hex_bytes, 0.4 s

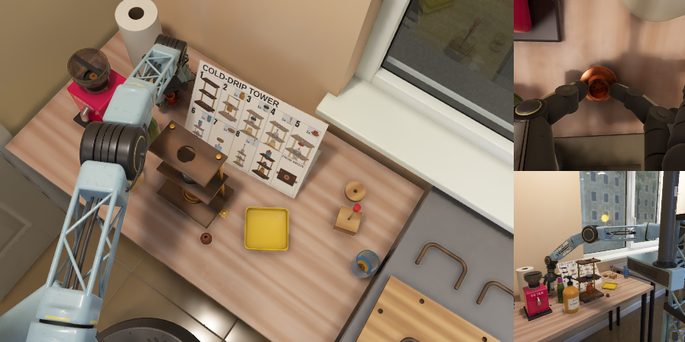R -243 1465 854, -12 99 8, 59 1 81, 27, tips 0 -27 175, 30 114 166, 0 23 177, -30 112 167. Base. Camera 1505, 3 93 37, 100 -3 0

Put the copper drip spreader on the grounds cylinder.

87F7815667E780289BEC98007EF80680079983480080A804800795846800800800
